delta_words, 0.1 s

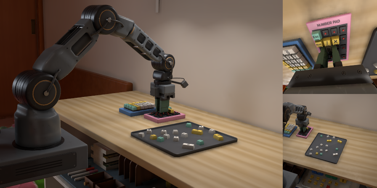R 88 367 1462, 0 100 0, 57 0 -82, 16. Base. Camera 407, 0 21 98, 100 -2 0

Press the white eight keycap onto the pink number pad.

R down 1 tipaway 0 open 15 B500500500
